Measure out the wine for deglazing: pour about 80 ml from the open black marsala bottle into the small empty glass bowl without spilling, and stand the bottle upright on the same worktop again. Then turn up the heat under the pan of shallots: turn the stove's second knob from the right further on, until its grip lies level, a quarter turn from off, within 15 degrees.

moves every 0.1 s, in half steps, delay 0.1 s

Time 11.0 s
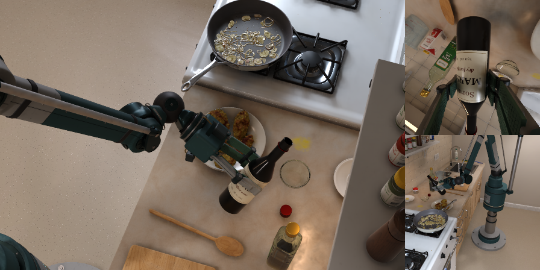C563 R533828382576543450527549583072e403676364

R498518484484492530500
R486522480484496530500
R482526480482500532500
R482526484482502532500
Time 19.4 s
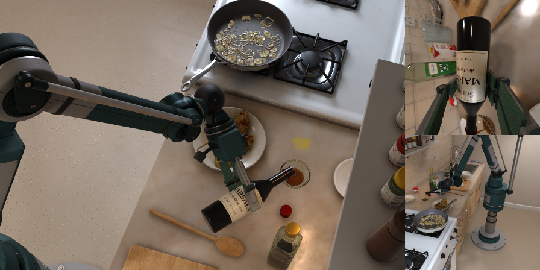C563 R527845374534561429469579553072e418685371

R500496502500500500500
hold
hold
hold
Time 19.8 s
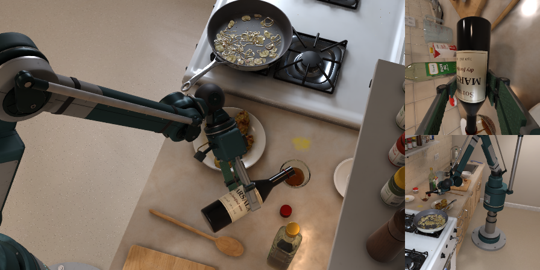C563 R527845374534561429469579553072e418685371

hold
hold
hold
hold
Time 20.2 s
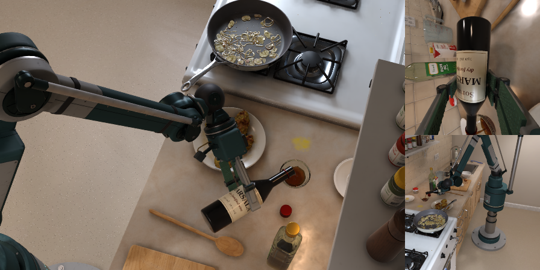C563 R527845374534561429469579553072e418685371

hold
hold
hold
R500494500
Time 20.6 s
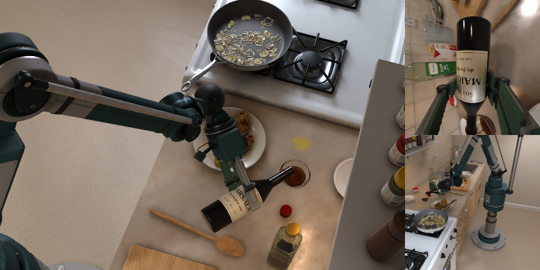C563 R527845374534561429469579553072e418685371

R500494500498500504500
R498494502
hold
hold
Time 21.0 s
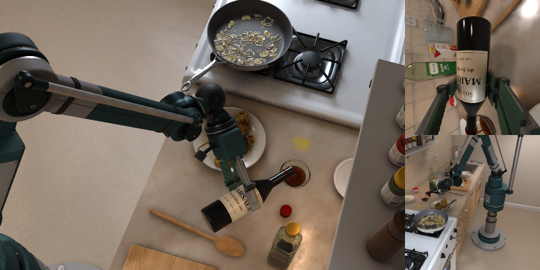C563 R527845374533561428468579552072e418685371

hold
hold
hold
hold
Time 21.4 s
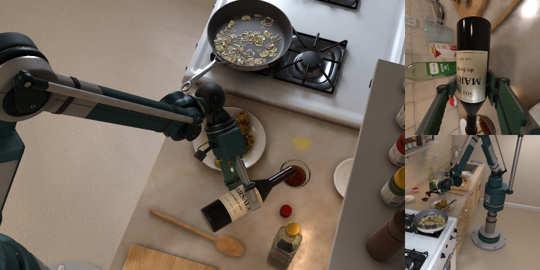C563 R527845374533561428468579552072e418685371

hold
hold
hold
hold
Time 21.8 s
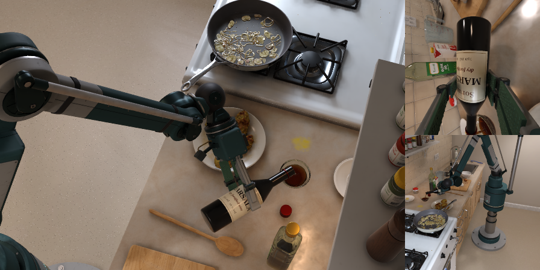C563 R527845374533561428468579552072e418685371

hold
hold
hold
hold
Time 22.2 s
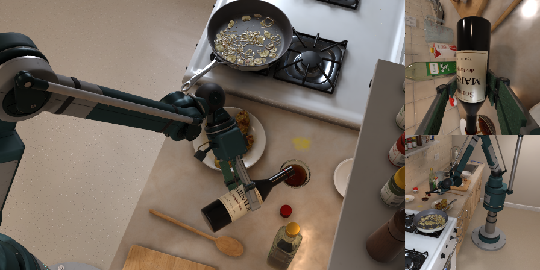C563 R527845374533561428468579552072e418685371

hold
hold
hold
hold
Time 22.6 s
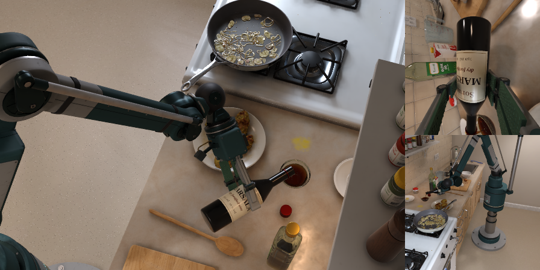C563 R527845374533561428468579552072e418685371

hold
hold
hold
hold
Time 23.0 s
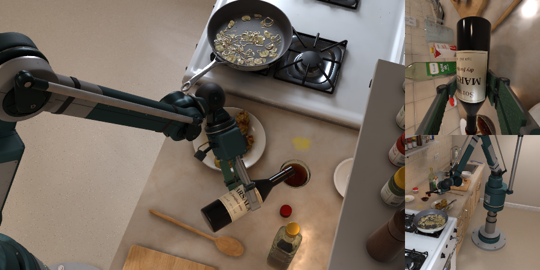C563 R527845374533561428468579552072e418685371

hold
hold
hold
hold
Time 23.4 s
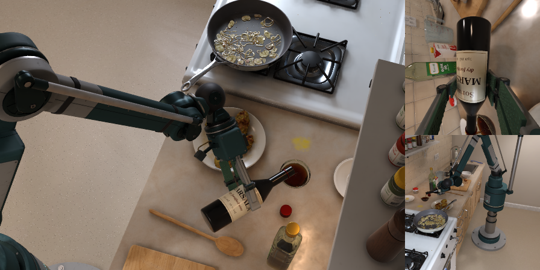C563 R527845374533561428468579552072e418685371

hold
hold
hold
hold
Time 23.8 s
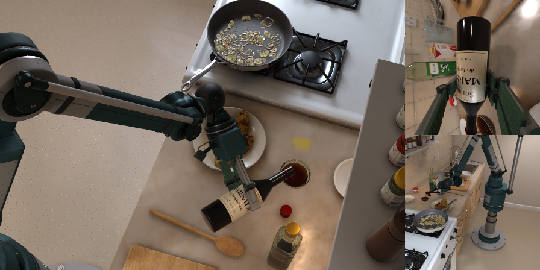C563 R527845374533561428468579552072e418685371

hold
hold
hold
hold
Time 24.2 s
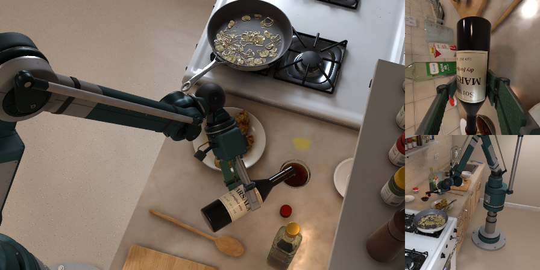C563 R527845374533561428468579552072e418685371

hold
R500498500
R500502500502500498500
R500506500505500495500
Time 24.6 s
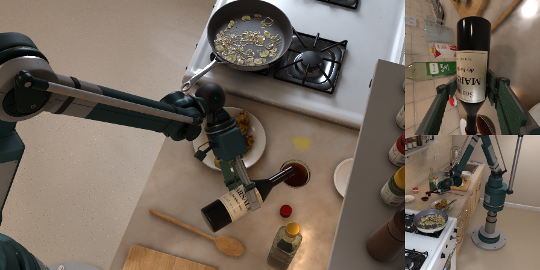C563 R527845374533561428468579552072e418685371

R498508500503500492500
R498508502503500494500
R500500502505500495500
R500494502507500493500
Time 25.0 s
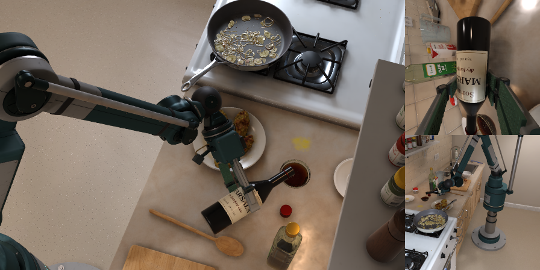C563 R527847374537561430473579555072e418685371

R498488502505500493500
R500486502503500492500
R500490500502500496500
hold
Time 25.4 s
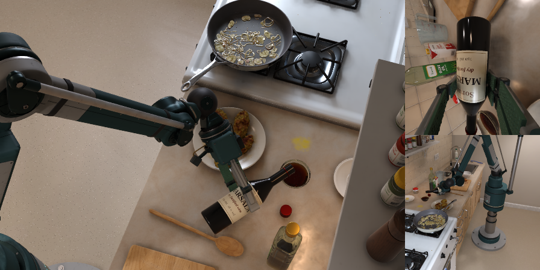C563 R527846375541562433478578559072e416683369

hold
hold
hold
hold
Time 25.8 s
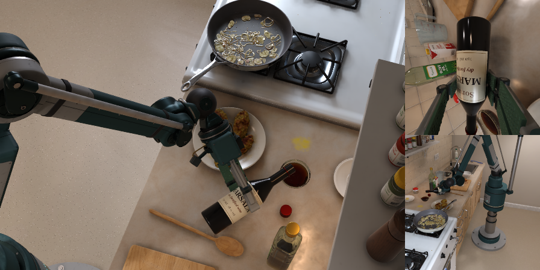C563 R527846374542562434478578559072e415683369

hold
hold
hold
hold
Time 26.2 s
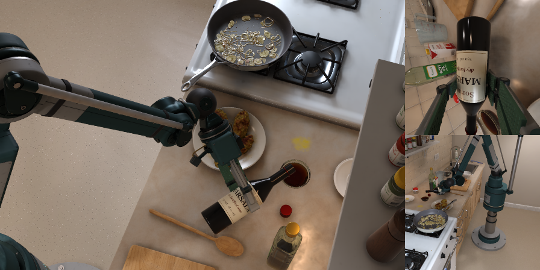C563 R527846374542562434478578559072e415683369

hold
hold
hold
R500492502500500498500
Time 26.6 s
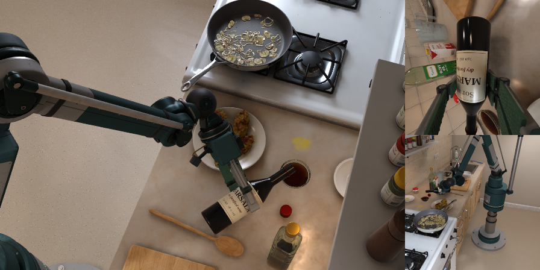C563 R527846374542562434478578559072e415683369

R502486502503500492500
R503480504508500487500
R507474505510500481500
R509468507513500475500
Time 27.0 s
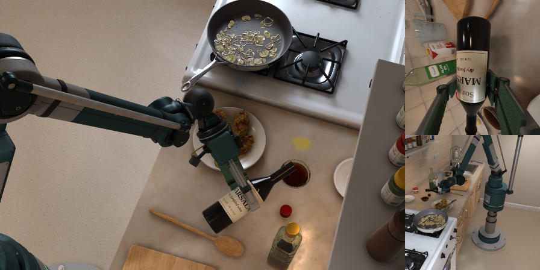C563 R528844375546562436484577562072e413681367

R511464509515500474500
R512464514518498472500
R514466516516498470500
R516466518516500470500
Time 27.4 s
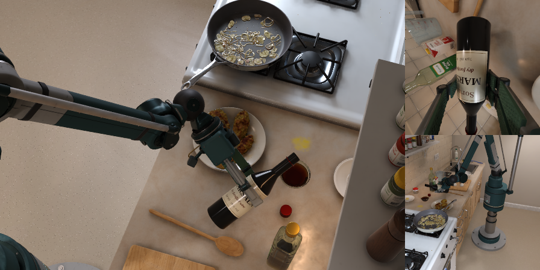C563 R531837377558559444499569572072e406676363

R517468522516500472500
R511468522516502472500
R501472520514504470500
R488478515512508471500
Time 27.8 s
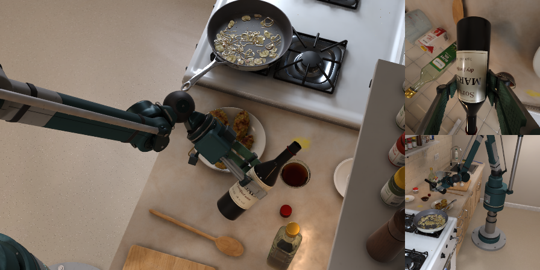C563 R534830381571551451515556581072e403675362

R477482509510512471500
R461484503507516473500
R452488500505520474500
R450488500507522475500
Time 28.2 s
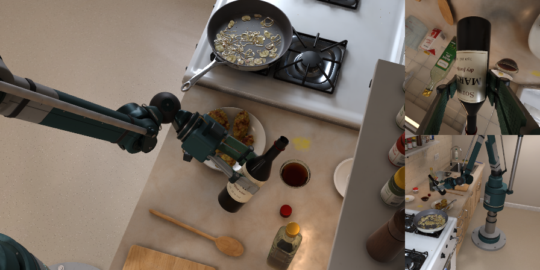C563 R529826383578537450534543584072e403676366

R450490500507524473500
R448490497507524473500
R450490500507524475500
R446494497507524475500
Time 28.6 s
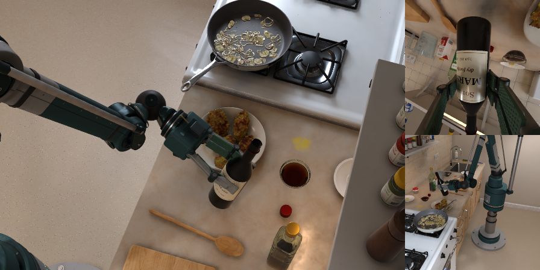C563 R518824383576524440554527580072e404680375

R446500497507524475500
R448508495505522474500
R450518494505520478500
R461526493504516484500
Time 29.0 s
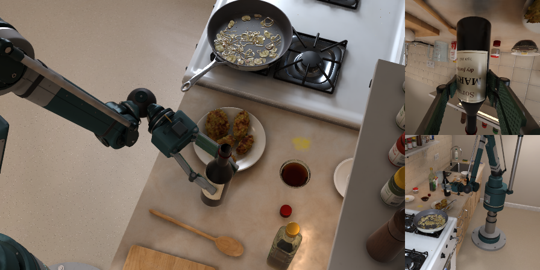C563 R506824382570513430570510571072e406685384

R472530494505514491500
R486526498
R496518499502504500500
R500510498
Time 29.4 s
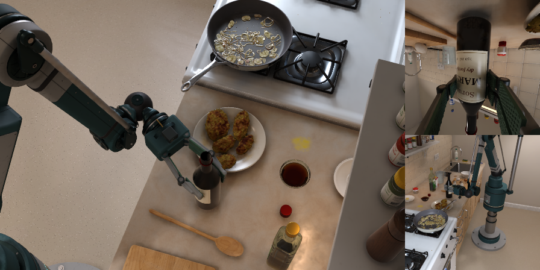C563 R499830381565508425576501565072e410692393

R500506500
R498502500
hold
hold
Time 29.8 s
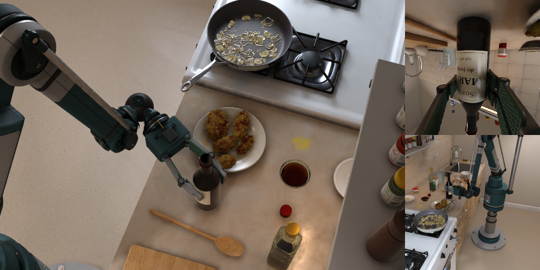C563 R499832381565509424576500565072e411693394

R500498500
hold
hold
hold
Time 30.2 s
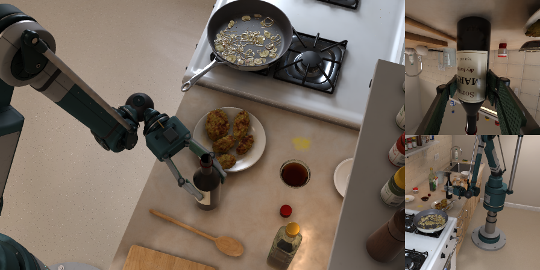C563 R499832381565509424576501565072e411693393

R500500500500500500532
hold
hold
hold
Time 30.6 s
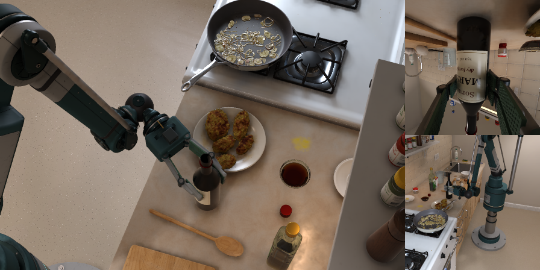C563 R499832381565509424576500565074e411693394

hold
hold
hold
hold
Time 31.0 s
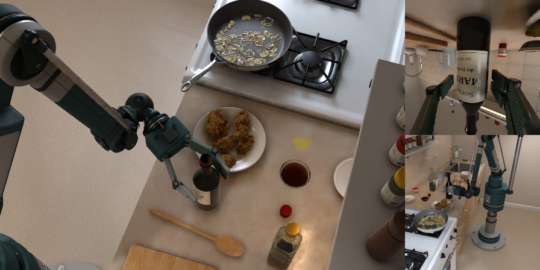C563 R499832381565509424576501565104e411693394

R493500507
R484500518500500498500
R474496531
R466490542502500500500
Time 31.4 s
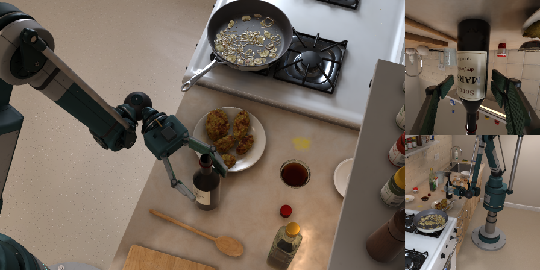C563 R497832383565509424576500565105e410693395

R453484554504500502500
R446480564505500505500
R441480569505498505500
R437482571503494504500
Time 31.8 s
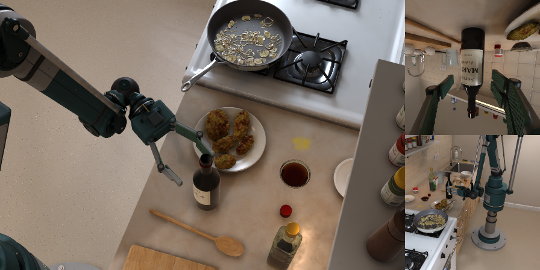C563 R487829395565512425576500565105e401690397

R434488574502492502500
R432494574500490500500
R432500576500488500500
R432500578500486500500
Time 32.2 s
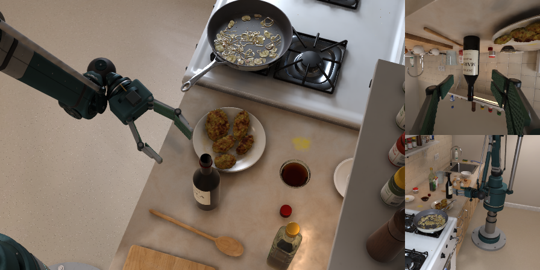C563 R473826411569514430571500570105e388687400

R436504577498488502500
R442508579496488501500
R453516585492488503500
R463522588487486506500
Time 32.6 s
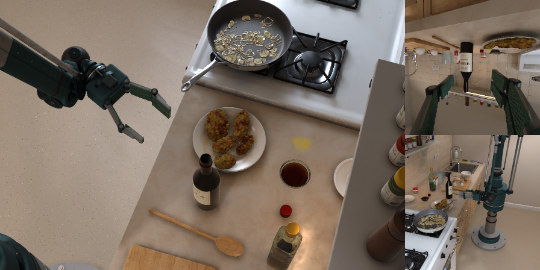C563 R458827428577514437563501578105e377688406

R476532592485486510500
R482538592482486512500
R488542597480486514500
R490542595480484514500
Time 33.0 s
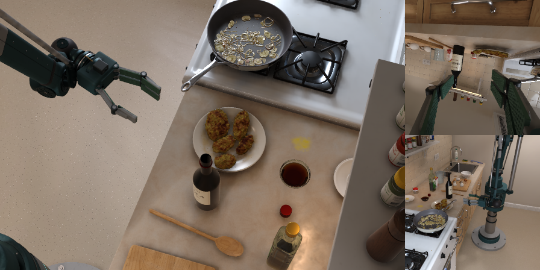C563 R452833448582512444554515583105e372697419

R494542596482484514500
R498544595482486512500
R504546593483488510500
R511546592483488508500
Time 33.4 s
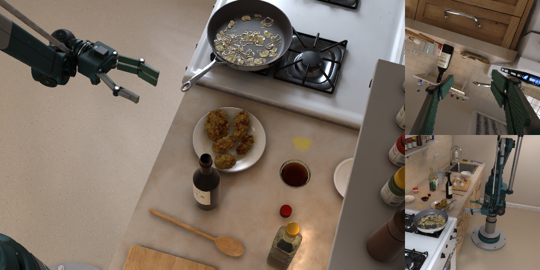C563 R450843469586511451544532584104e370708430

R519548591483488506500
R523548592483490504500
R525550592486492502500
R525550590486490502500
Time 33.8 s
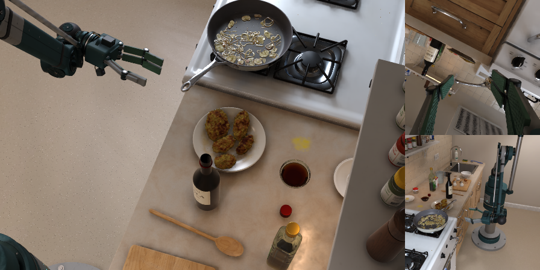C563 R453853490589508455537545581104e371723442

R525550590483490504500
R523550590483490504500
R525550592485488504500
R525548590486488502500
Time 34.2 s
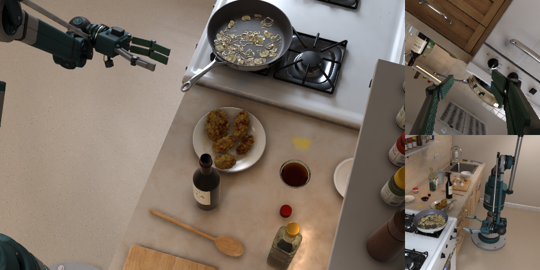C563 R458864509590505458533556576105e373740453

R525548588484490502500
R525550588483490504500
R522544577486490502500
R518536565490490503500
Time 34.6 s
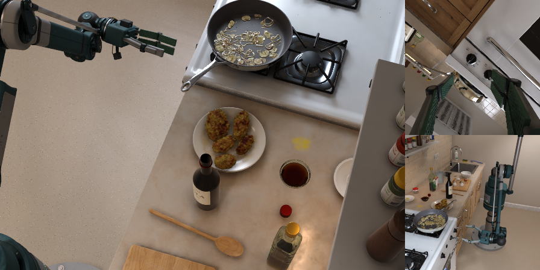C563 R463874529592501461528566570105e375759460

R512526546492490503500
R508516529
R506508515
hold
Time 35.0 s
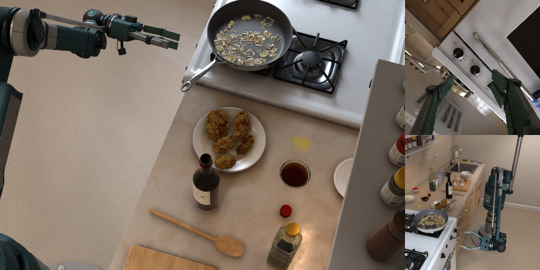C563 R465880540594500465525571566105e376769464

hold
hold
R506502499500498500460
R512502498500500500460
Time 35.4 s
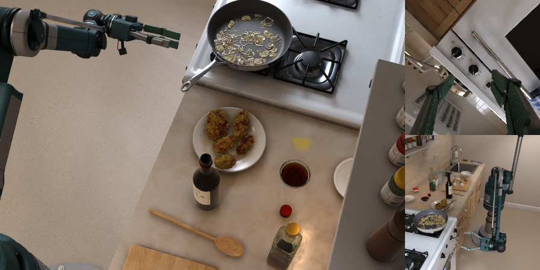C563 R466881541594500466524570567105e376769464

R523500493500500500460
R531500492
R540502489
R544502487502500498460
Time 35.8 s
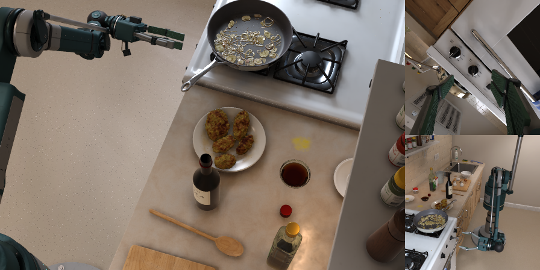C563 R471881539594500466524570567097e378769463

R546500486502500498460
R542500487500500500468
R535500490
R529502492
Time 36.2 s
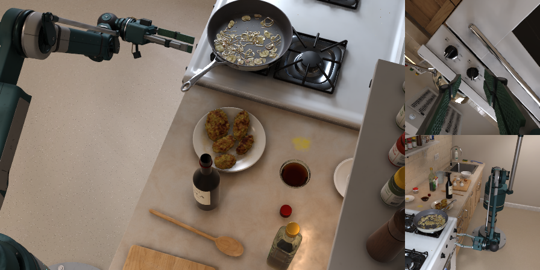C563 R480881536594500466525570567062e384769462

R521500493
R517500494
R511500495
R506500497
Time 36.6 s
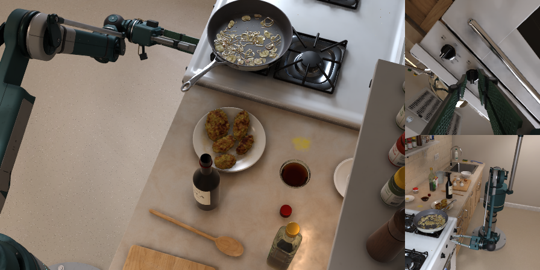C563 R486881535594500466525570567032e387769461

hold
R502500500
hold
hold
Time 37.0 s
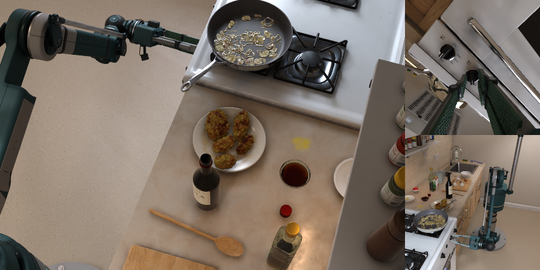C563 R486881534594500466524570567032e388769461

R500500500502500500468
hold
hold
hold
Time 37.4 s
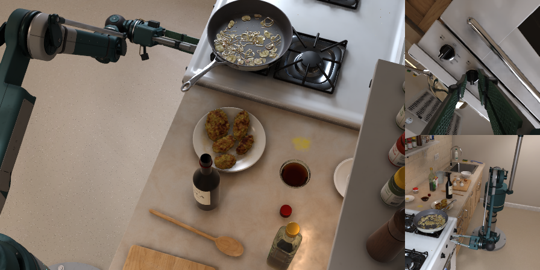C563 R487881534594500466524569568030e388769461

hold
hold
hold
hold
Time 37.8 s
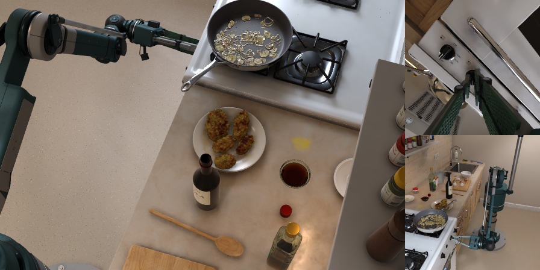C563 R487881534594500466524569568011e388769461

R500502502494500501500
R500502502485498504500
R500502502477498509500
R500502502468498512500
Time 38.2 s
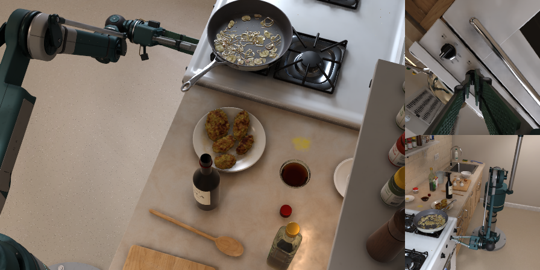C563 R487881534594500466523573564011e388769461

R500502500460500515500
R500500500454500516500
R500500500451500518500
R500500500451500518500
